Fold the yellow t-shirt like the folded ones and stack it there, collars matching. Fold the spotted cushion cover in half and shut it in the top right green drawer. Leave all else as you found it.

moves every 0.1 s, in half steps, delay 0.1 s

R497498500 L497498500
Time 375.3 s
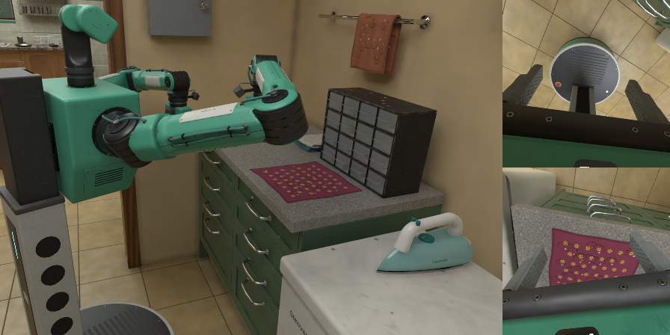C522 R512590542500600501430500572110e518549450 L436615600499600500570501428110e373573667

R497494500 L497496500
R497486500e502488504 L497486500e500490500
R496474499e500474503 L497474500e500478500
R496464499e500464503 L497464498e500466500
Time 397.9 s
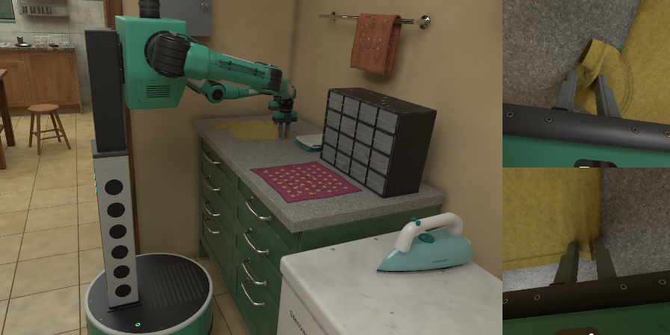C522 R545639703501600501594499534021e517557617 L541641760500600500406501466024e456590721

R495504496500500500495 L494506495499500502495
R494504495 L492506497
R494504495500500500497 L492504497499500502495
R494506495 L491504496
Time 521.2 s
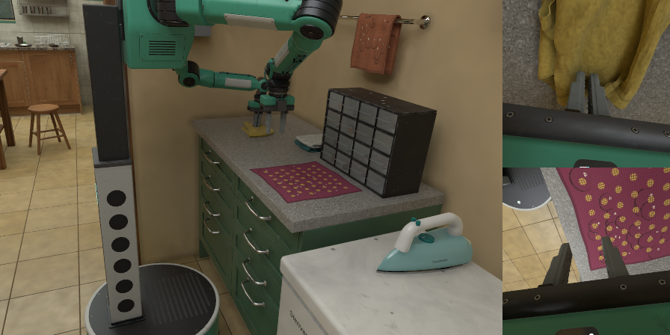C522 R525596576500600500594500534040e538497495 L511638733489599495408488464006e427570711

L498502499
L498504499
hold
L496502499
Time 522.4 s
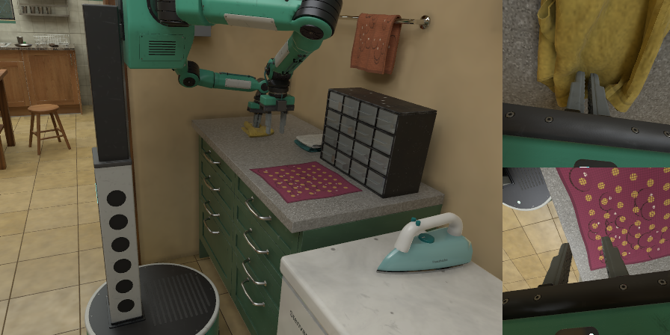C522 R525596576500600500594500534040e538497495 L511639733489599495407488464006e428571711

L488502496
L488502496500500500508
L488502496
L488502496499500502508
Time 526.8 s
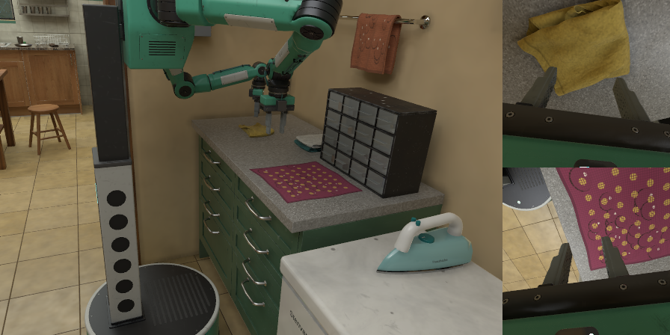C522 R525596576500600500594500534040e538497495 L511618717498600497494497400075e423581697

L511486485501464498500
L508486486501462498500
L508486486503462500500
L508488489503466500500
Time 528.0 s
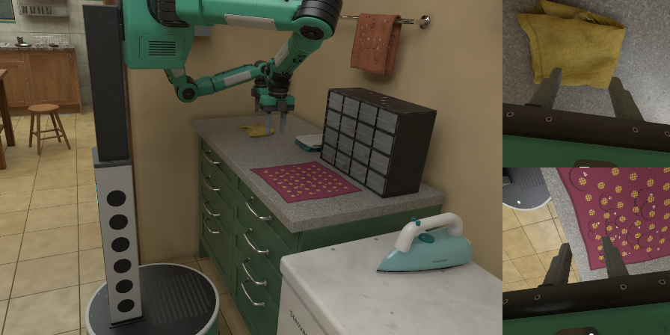C522 R525596576500600500594500534040e538497495 L514617715500600499535499406057e428584688

L482560541495500496493
L482558541
L482554539497500498500
L488540523
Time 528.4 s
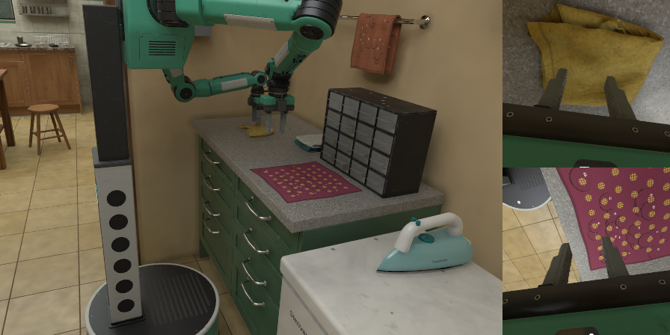C522 R525596576500600500594500534040e538497495 L511631724501600496535496406050e424584691

L495524506
L498516499
L498514499
L498510499
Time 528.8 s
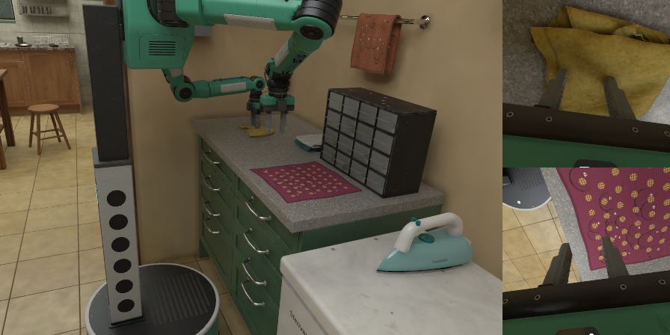C522 R525596576500600500594500534040e538497495 L510637726502600495535495406050e423584692

hold
hold
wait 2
L498500499
L498504499
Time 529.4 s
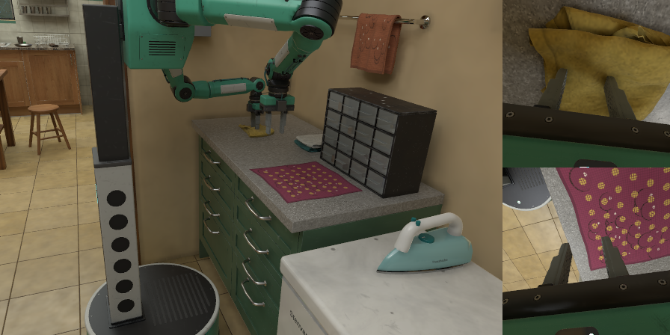C522 R525596576500600500594500534040e538497495 L510638726502600495535495406050e424584691

L497504500
L497504500
L497504500
L498504499
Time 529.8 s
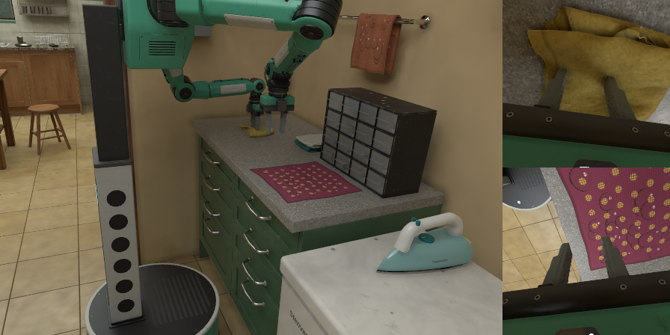C522 R525596576500600500594500534040e538497495 L510639726502600495535495406050e424584691

hold
L497502500
hold
L497502500
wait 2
L495502496500502500500
L493502492500508500500
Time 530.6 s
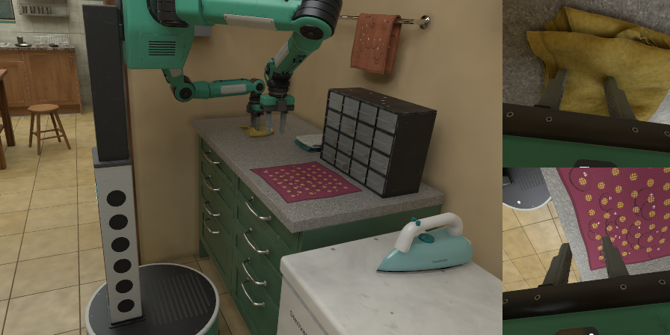C522 R525596576500600500594500534040e538497495 L510639726502600495535495406050e424584691

L488504489500512500500
L485504487502516501500
L483502485502518501500
L485504484500520500500
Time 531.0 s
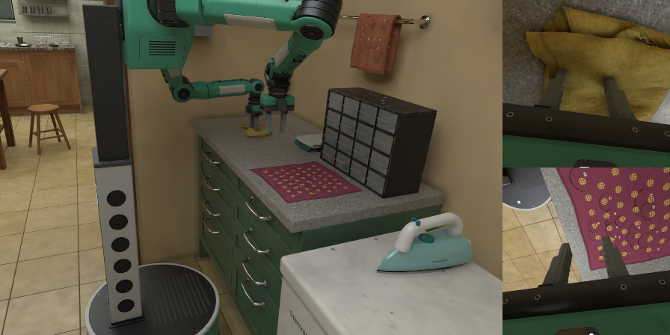C522 R525596576500600500594500534040e538497495 L509639724501600495527495404050e421584691

L483504483500520500500
L481504481500522500500
L481504479500524500500
L481504479500526500500
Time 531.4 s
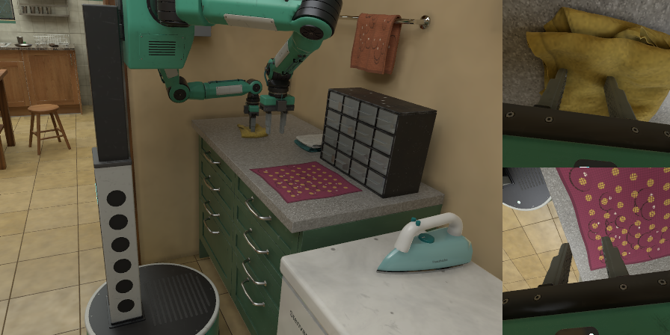C522 R525596576500600500594500534040e538497495 L506639721501600495512495401050e417585692

L479504477502528501500
L479504477500528503500
L479504477499528502500
L478504476500528500500
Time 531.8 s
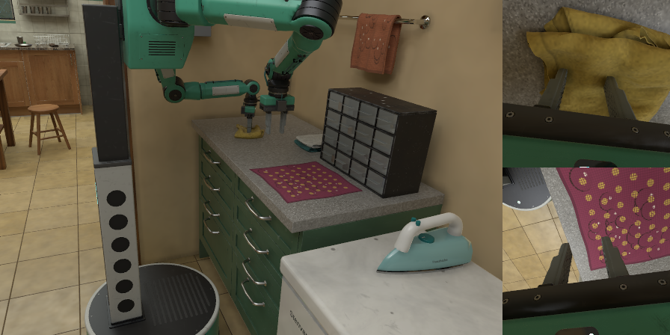C522 R525596576500600500594500534040e538497495 L502639716500600495492495400050e413586693

L476504475500528500500
L478504476500528500500
L478504476500530500500
L478504476500528500500
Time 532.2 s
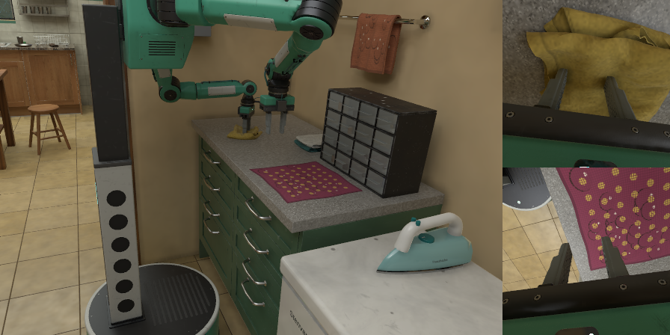C522 R525596576500600500594500534040e538497495 L499639711499600495472495404050e408586694

L479504477502528501500
L479504477502528501500
L479504477499526502500
L480504480499524502500
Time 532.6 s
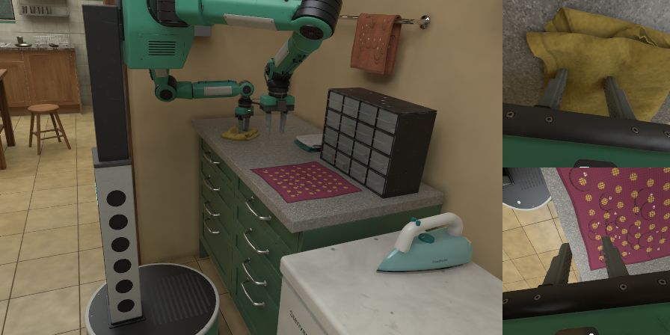C522 R525596576500600500594500534040e538497495 L495639707498600496453496412050e403585696

L481504481500524500500
L483504483500522500500
L483504483500520500500
L485504484500518500500
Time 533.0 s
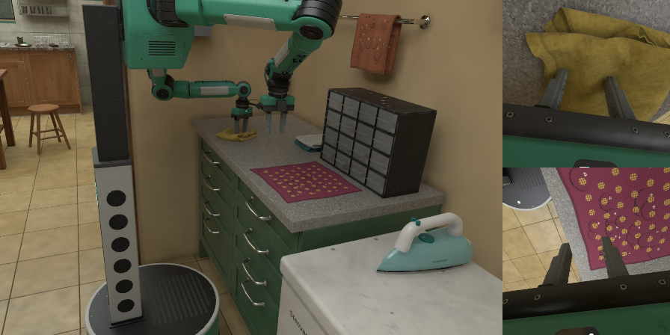C522 R525596576500600500594500534040e538497495 L492639703497600496438495422050e400585697

L486504485500516500500
L487504488500516500500
L490504490500512500500
hold
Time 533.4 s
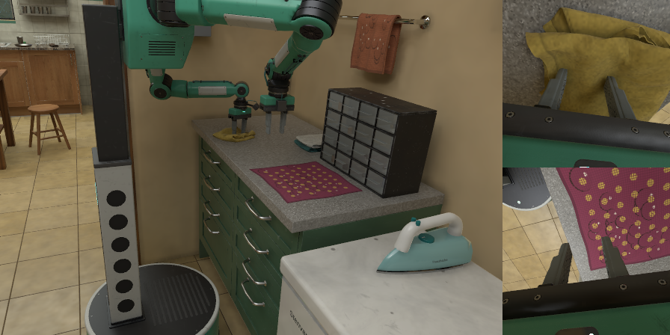C522 R525596576500600500594500534040e538497495 L489639700497600496429495430050e398584699

L494504498
hold
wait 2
L494502498500502500500
L488502496500504500500
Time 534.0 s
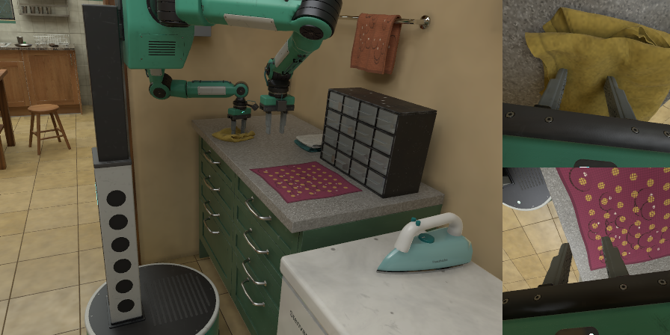C522 R525596576500600500594500534040e538497495 L489639699497600496427495432050e397584699

L483504493500506500500
L481504491502508501500
L477504491502510501500
L475504490500512500500
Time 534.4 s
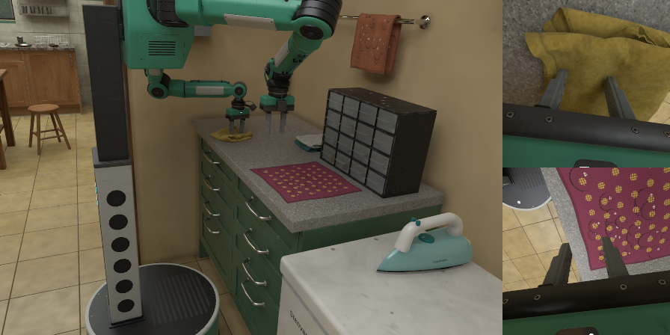C522 R525596576500600500594500534040e538497495 L486639698496600497424495435050e395583699

L475504487500512500500
L474504488500514500500
L472504487500514500500
L471504486500514500500
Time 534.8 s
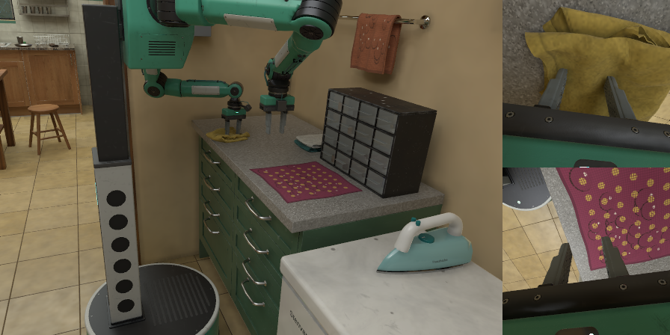C522 R525596576500600500594500534040e538497495 L482639695496600497418495443050e391583701

L471504486500514500500
L472504487500514500500
L473504486500514500500
L475504487500512500500
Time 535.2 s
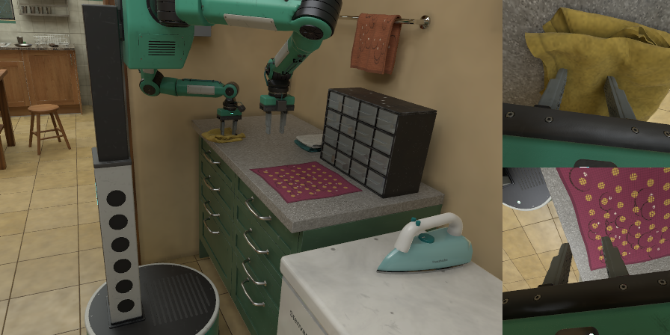C522 R525596576500600500594500534040e538497495 L477639692496600498413495452050e386581702

L474504488500512500500
L475504490500512500500
L480504490500510500500
L481504491500508500500
